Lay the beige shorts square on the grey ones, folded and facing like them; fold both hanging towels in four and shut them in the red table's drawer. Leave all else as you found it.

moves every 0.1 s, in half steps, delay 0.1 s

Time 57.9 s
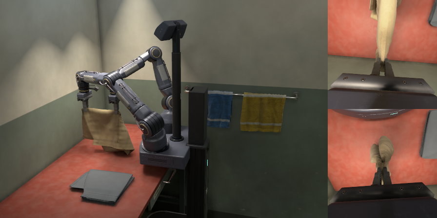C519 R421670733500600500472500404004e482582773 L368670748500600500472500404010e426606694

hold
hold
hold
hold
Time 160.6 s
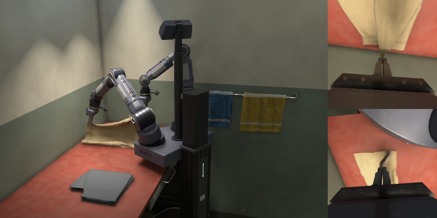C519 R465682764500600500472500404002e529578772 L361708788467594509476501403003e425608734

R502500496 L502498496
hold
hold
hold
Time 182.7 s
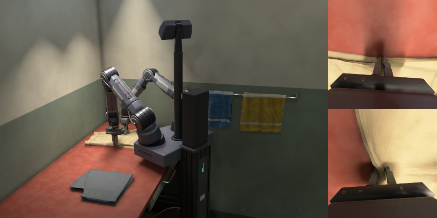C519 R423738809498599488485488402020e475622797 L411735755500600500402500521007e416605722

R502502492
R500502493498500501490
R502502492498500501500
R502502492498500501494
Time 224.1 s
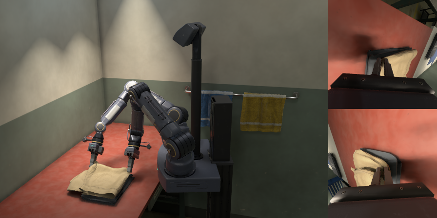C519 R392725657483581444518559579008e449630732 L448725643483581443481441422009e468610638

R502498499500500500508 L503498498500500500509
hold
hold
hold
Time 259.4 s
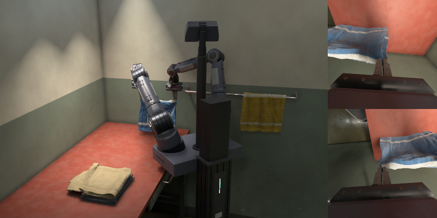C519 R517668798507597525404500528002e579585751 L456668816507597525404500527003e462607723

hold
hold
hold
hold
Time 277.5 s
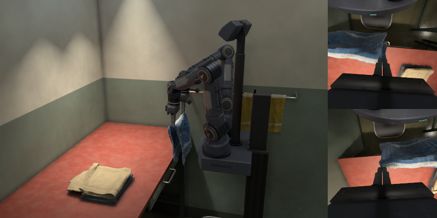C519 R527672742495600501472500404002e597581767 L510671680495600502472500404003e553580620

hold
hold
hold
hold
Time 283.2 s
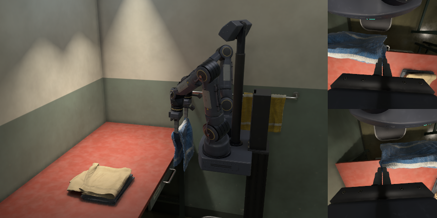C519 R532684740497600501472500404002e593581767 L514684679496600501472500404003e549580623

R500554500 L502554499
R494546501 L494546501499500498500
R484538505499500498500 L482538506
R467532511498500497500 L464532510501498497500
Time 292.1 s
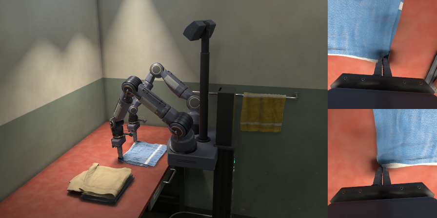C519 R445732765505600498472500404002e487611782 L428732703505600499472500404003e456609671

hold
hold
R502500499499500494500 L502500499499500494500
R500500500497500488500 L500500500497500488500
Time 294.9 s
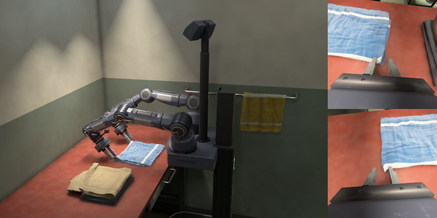C519 R436733771564574481472500404034e469654780 L417733703564574481473500404033e440652680

L500496493
L501498497
hold
hold
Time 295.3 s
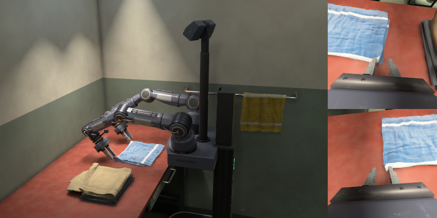C519 R437733772564574481472500404034e469654780 L417732702564574481473500404033e440652679

R503484501502500508503 L503486498501500506504
R504470502504500514510 L502472496504500514511
R504454502506500522500 L502456496507500524500
R508450502510500529512 L503450493510500529507
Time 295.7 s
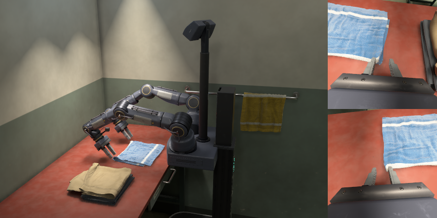C519 R437728773557580483472500404034e472642783 L416728702557581483473499404044e442640676

R512450500510500532500 L508452490510500532500
R520458498510500532500 L516460488510500532500
R530464491508500533500 L529464485510500532500
R540466485508500533500 L541466483510500532500
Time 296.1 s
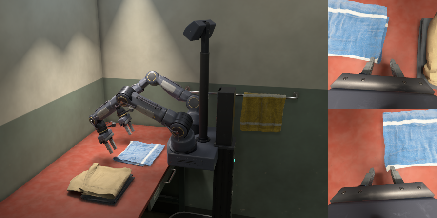C519 R441719772536593489472500404046e483619786 L420719699536593490473500404046e449617668

R552468478510500532500 L553468480508500533500
R564470474510500532500e576416499 L563472476508500533500
R574476468509500530500e576424494 L575478474509500530500
R578482463509500530500 L581482472509500530500
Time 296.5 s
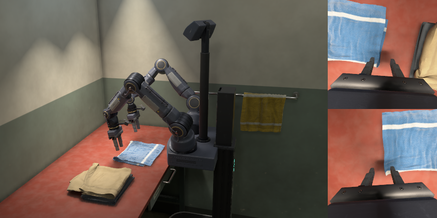C519 R453713767514599496472500404046e499601786 L432713695514599496473500404046e464599660

R570488465507500524500 L573486475507500524500
R555494474504500519500 L556492481506502518500
R530498487 L532498490
R513500495 L512500497501500502500
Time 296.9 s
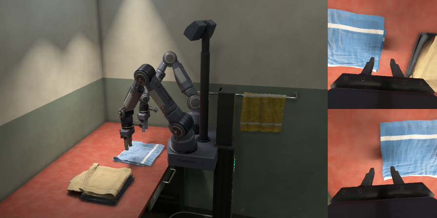C519 R464711761500600500472500404046e509592782 L444711691500600500472500404046e475590656

hold
R502500499
B499500500
B491500500
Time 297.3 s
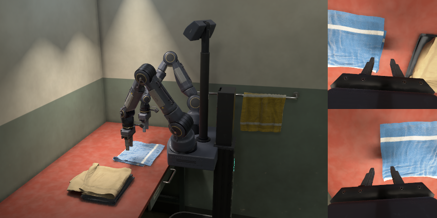C519 R464712761500600499472500404046e509592782 L444711691500600500472500404046e475590656

B476501500
B460502500
B451502500
B449502500
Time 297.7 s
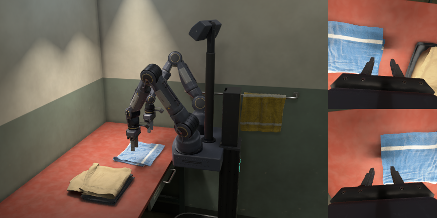C519 R478711757500600499472500404046e524592777 L458711686500600500472500404046e489589651

B455502500
B468501500
B485500500
hold
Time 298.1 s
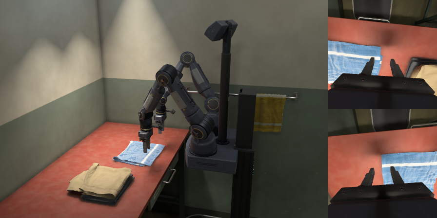C519 R492711752500600500472500404046e536592773 L472711681500600500472500404046e502590647

hold
hold
hold
hold
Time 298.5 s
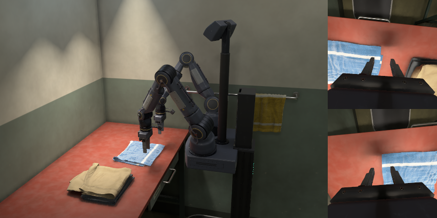C519 R491712753500600499472500404046e536592773 L471712682500600500472500404046e502590647

hold
hold
R504512500 L503512501
R507528500 L505528501
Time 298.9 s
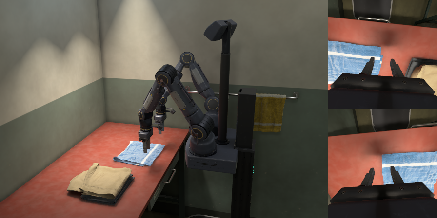C519 R491712753500600499472500404046e536592773 L471712682500600500472500404046e501590647

R510546501498500501500 L507546503502500499500
R510558501 L507558503
R507562500498500501500 L505564501503500501500
R507562500 L504562502
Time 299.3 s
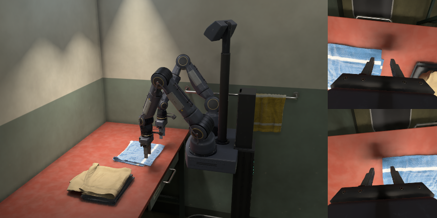C519 R493724753500600498472498404046e528597772 L472724683501600501472501404046e494596653

R507564500498500501500 L504564502503500501500
R504560500 L503560501
R502548499 L502548499
R502534499 L502534499
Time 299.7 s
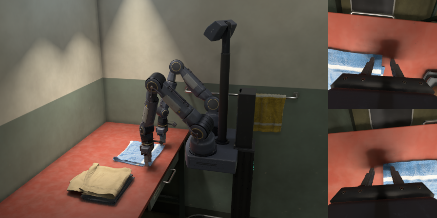C519 R494737753500600498472498404046e518605769 L472737683501600502472502404046e487604660

R502516499 L503516501
hold
hold
R503504501 L502504499
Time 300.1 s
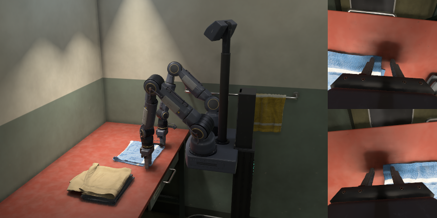C519 R493738753499600497472497404046e516606769 L472738683500600503472503404046e486605661

R502504499500500500494 L502504499499500498495
L503504501
R500504496502500499489 L502504503498500501490
R500504493 L504504507
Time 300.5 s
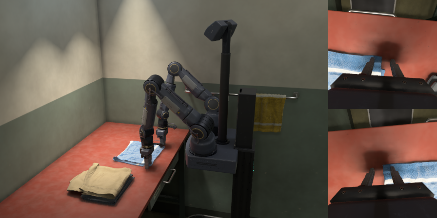C519 R493738752499600497472497404042e516606769 L472738683501600503472503404045e486605661

R500504493502500499488 L504504507498500501486
R502504496 L504504502
R502504496502500499494 L504504502499500498494
R501504495 L505504504
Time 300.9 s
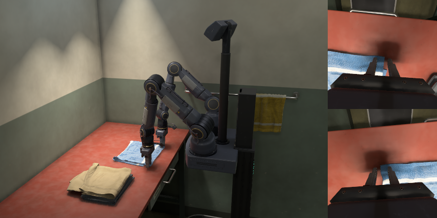C519 R493738751499600497472496404025e516606768 L473738685501600503472503404025e486605662

R501504495502500499495 L505504504498500501495
R500504493 L506504506498500501500
R501504495502500499494 L505504504497500499494
R500504493 L503504505
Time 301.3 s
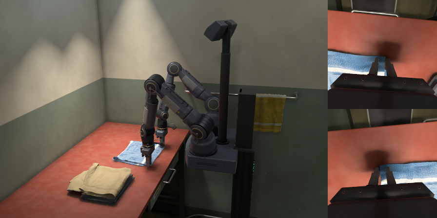C519 R492738750499600497472497404015e515606767 L473738686500600503472503404016e486605664

R501504495502500499495 L503504505500500500493
R502504492 L504504507500500500500
R503504493500500500495 L507504508500500500495
R500504493500500500495 L507504508500500500495
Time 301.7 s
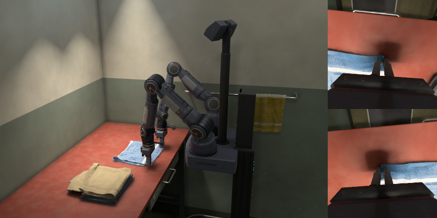C519 R492738749499600498472497404003e515606765 L473738687500600503473503404003e487605665

R501504495 L505506504
L505504504
R502504496
hold
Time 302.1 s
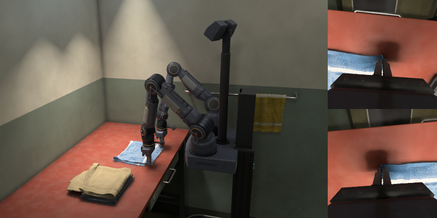C519 R492738748499600498472498404003e515606765 L473738688500600503473503404003e487605665

hold
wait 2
R499488498 L500488500
R497470499 L497470499497500499500
R492446502502500499500 L493446500
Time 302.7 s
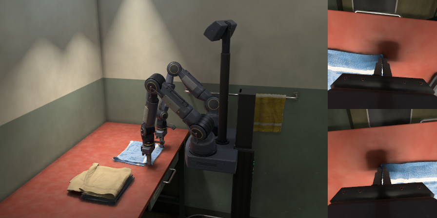C519 R491736748499600498472498404003e517604766 L473736688501600502473502404003e488603664

R489428504504500500500 L488428503497500502500
R484422505 L484422500
R480426505502500499500 L480426502
R473424509 L473426505
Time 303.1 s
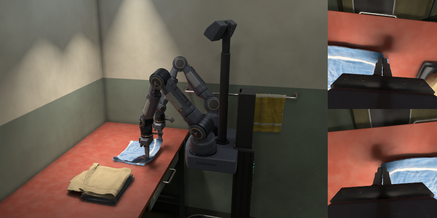C519 R488720749500600500472500404003e527596769 L469720688500600500473500404003e496595656

R470428509 L470428509
R467430508e529486518 L468428510
R464432510 L464432510
R461438512 L460438510
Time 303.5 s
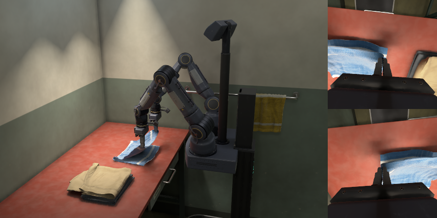C519 R480705751500600500472500404003e534593772 L462705690500600500473500404003e501591650

R456442512 L456442512
R452446513501500502500 L450446514499500503500
R445446514502500503500 L446446516500500504500
R439450515501500506500 L440450517
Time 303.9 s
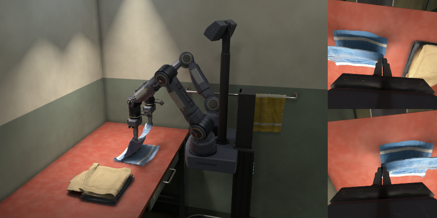C519 R470693754499600500472500404003e534593772 L451693693499600500473500404003e501591650

R434454518 L434452518500500504500
R431462520502500503500 L431462520500500504500
R429470521502500503500 L429470521501500506500
R427482522501500506500 L426484521501500506500
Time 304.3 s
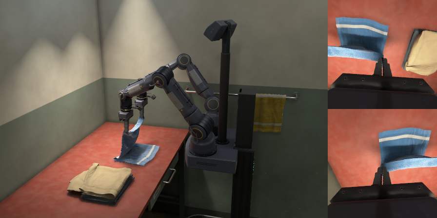C519 R455685758496600501472500404003e529596772 L436685698496600501473500404003e496594653

R421492524503500510500 L421494524502500508500
R415502525503500510500 L415502525503500510500
R409504527504500511500 L409504527504500511500
R416508527503500512500 L418506526503500512500
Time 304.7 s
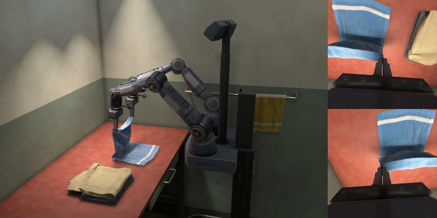C519 R437685764490599503472500404003e518605770 L418685703490599503473500404003e487603660

R432510522503500512500 L432510522502500511500
R467518511501500506500 L467518511501500506500
R503528498500500500500 L502528496500500500500
R536542486499500494500 L536542486500500496500
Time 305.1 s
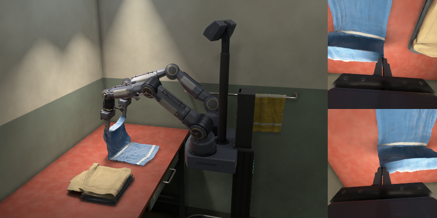C519 R428689766486599504472500404003e513611769 L409689706486599504473500404003e483610663

R558554480499500491500 L557554478498500492500
R567554476498500489500 L566554474497500490500
R566542477498500492500 L566544477497500490500e507490480
R567540476497500490500 L567540476497500490500
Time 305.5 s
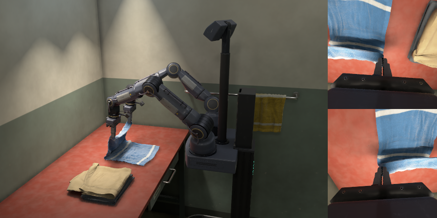C519 R441700762493600502472500404003e516608770 L422700701493600502472500404003e484606660

R567538476497500490500e512492512 L567538476499500491500
R567540476498500492500 L567538476499500491500
R567540479498500492500 L567540479498500492500
R562542479 L563542481
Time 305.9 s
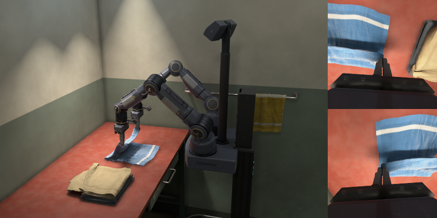C519 R454709757499600500473500404003e518605772 L436709696499600500472500404003e487603656

R560544480 L560544480499500498500
R560548480 L560548480
R557546482 L556546481
R547540486 L547540486
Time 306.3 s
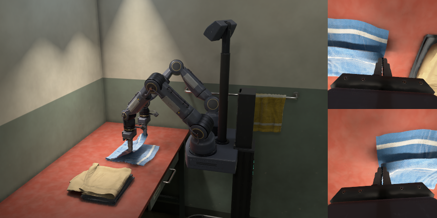C519 R467719753500600500472500404003e519604771 L448719692500600500472500404003e488602656

R533528489 L533528489
R519516493 L519516493
hold
hold
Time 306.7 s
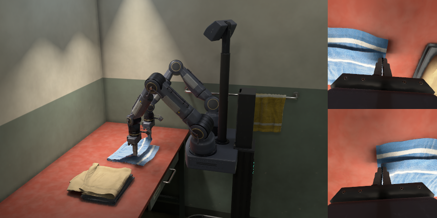C519 R471723752500600500472500404003e518604770 L452723691500600500472500404003e488602657

hold
hold
L501498502
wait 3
R509504499 L508506498
R517512497 L514512496
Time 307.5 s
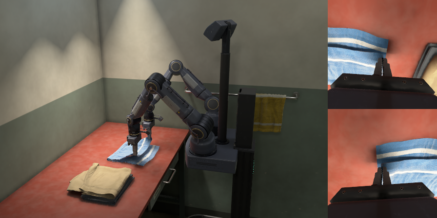C519 R471723752500600500472500404003e519604770 L452723691500600500472500404003e488602657

R525520495 L524520493
R530526491 L529526490
R533530492 L531530489
R533530492 L530530491
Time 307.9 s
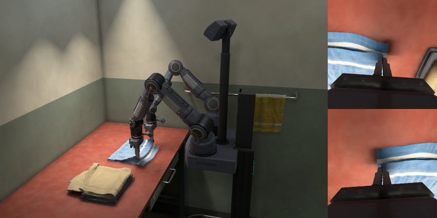C519 R476728750500600500473500404003e517605768 L457728689500600500472500404003e487603659

R533532492 L530532491
R528530493 L527530491
R524526493 L524526493
R518518494 L519518496
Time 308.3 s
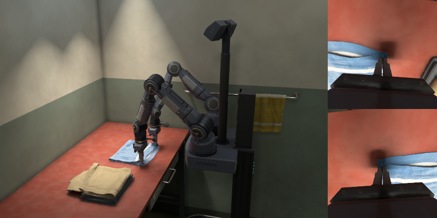C519 R482735749500600500473500404003e514607766 L463735688500600500472500404003e486606662

R510508497 L510510497
L503502498
hold
hold
